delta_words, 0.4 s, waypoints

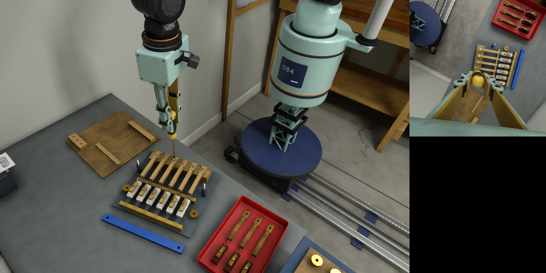R -94 551 602, 0 100 0, -36 0 -93, 31. Base. Camera 785, 1 72 70, 100 -1 0

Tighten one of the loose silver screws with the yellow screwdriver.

R right 1 down 3 away 1 tipaway 0 close 9 B500500500
